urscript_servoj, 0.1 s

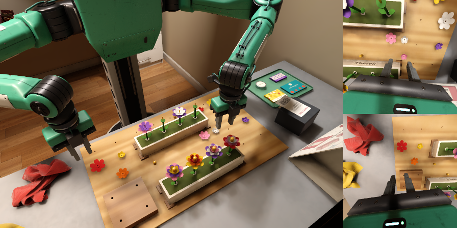R joints 95 60 -95 109 -88 89 -139, 549 -320 204, 0 0 -100, -15 99 0, 25. L joints 89 34 -99 94 89 -80 53, 612 148 120, -1 0 -100, 13 99 -1, 40. Torso joints 641. Base. Camera 1005 -260 709, -64 32 -70, 49 87 -5
servoj([1.6652, 1.0438, -1.6553, 1.9040, -1.5276, 1.5535, -2.4329]) # right
rq_move(197) # right
servoj([1.5534, 0.5925, -1.7275, 1.6440, 1.5523, -1.4048, 0.9269]) # left
rq_move(162) # left
set_torso([0.641])
set_base([0.000, 0.000, 0.0000])

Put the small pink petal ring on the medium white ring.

servoj([1.6648, 1.0447, -1.6553, 1.9043, -1.5277, 1.5530, -2.4334]) # right
servoj([1.5143, 0.5874, -1.7553, 1.5759, 1.5211, -1.3569, 0.8455]) # left
set_base([0.000, 0.000, 0.0002])
